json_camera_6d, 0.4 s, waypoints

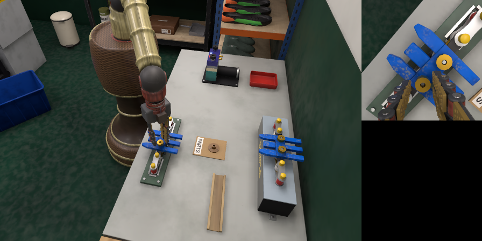R -82 69 951, 1 70 71, 85 -38 37, 34. Base. Camera 1623, 0 -70 -72
{"arm": {"position": [-0.082, 0.069, 0.951], "rotation": [-0.531, -0.601, 0.598, 0.848, -0.384, 0.366], "gripper": 0.034}, "base": [0.000, 0.000, 0.000]}

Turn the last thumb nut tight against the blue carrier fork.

{"arm": {"position": [-0.081, 0.069, 0.950], "rotation": [-0.988, -0.110, 0.109, 0.155, -0.708, 0.689], "gripper": 0.034}, "base": [0.000, 0.000, 0.000]}
